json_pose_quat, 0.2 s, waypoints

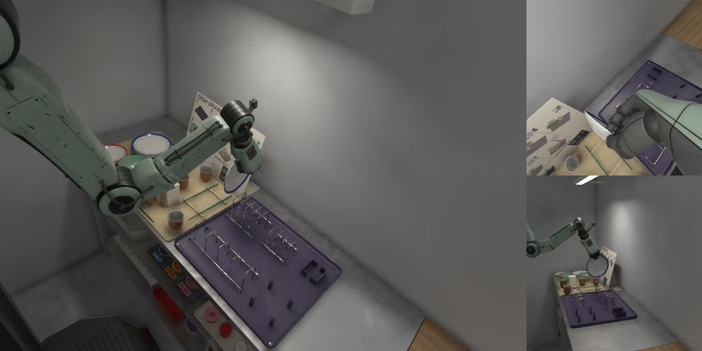R 634 -4 1105, 16 71 -69, 43 -67 -60, 0, tips 20 48 147, 30 67 149, 7 66 148, -13 52 67. Base. Camera 60 -622 1729, 59 51 -63, 74 -65 16
{"arm": {"position": [0.634, -0.004, 1.105], "rotation": [0.364, -0.901, -0.176, -0.158], "gripper": 0.000, "thumb": [0.020, 0.048, 0.147], "index": [0.030, 0.067, 0.149], "middle": [0.007, 0.066, 0.148], "ring": [-0.013, 0.052, 0.067]}, "base": [0.000, 0.000, 0.000]}

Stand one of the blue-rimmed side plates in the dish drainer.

{"arm": {"position": [0.640, -0.039, 1.095], "rotation": [0.371, -0.904, -0.118, -0.177], "thumb": [0.021, 0.059, 0.143], "index": [0.029, 0.059, 0.146], "middle": [0.007, 0.062, 0.146]}, "base": [0.000, 0.000, 0.001]}
